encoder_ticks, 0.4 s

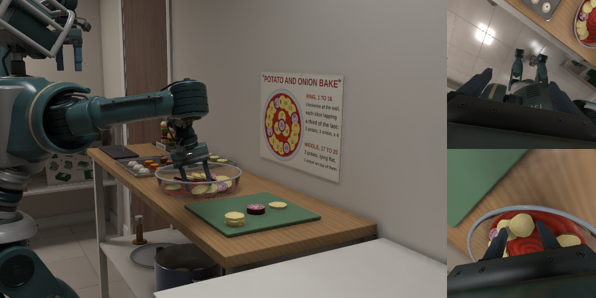R joints 109 58 -119 119 -102 74 13, 437 -274 38, 21 -13 -97, -73 64 -24, 57. L joints 157 39 -100 108 -31 105 -108, 252 141 389, 0 0 -100, 0 -100 0, 110. Torso joints 376. Base. Camera -504 -1318 420, 70 69 -19, 70 -71 0
3290,2705,695,3400,890,2896,2197,57,3832,2494,905,3271,1698,3243,818,110,376,0,0,2048

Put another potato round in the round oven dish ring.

3373,2781,719,3347,999,2965,2066,66,3831,2493,905,3271,1698,3243,818,110,376,0,0,2048
